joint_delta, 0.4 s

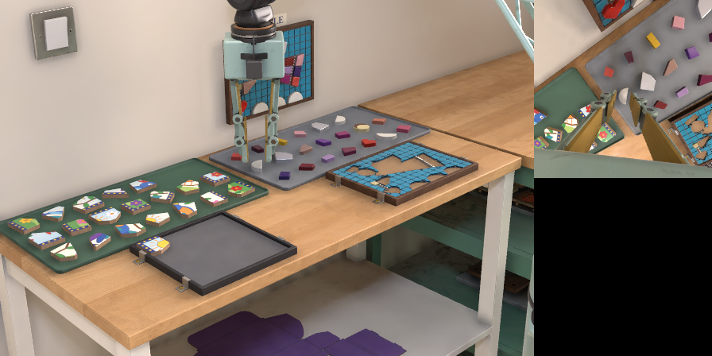R joints -12 33 106 0 40 51, 748 152 47, 0 0 -100, -63 -77 0, 35. Torso joints 28. Camera -598 1236 723, 71 -58 -39, -64 -76 -2

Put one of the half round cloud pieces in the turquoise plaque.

R500508505500487500500
